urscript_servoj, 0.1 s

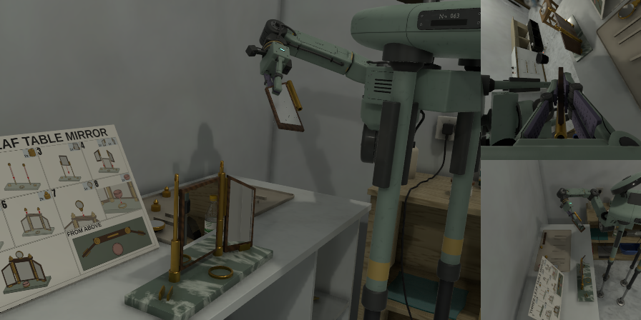R joints 55 109 -66 104 -11 98 -7, 493 127 355, -66 45 -60, 67 -1 -74, 7. Torso joints 615. Base. Camera -483 945 428, 79 -58 -21, -58 -81 5
servoj([0.9519, 1.9018, -1.1528, 1.8233, -0.1860, 1.7145, -0.1211])
rq_move(239)
set_torso([0.615])
set_base([0.000, 0.000, 0.0000])

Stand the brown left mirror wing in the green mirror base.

servoj([0.9035, 1.9126, -1.1326, 1.8460, -0.1935, 1.7183, -0.1408])
rq_move(254)
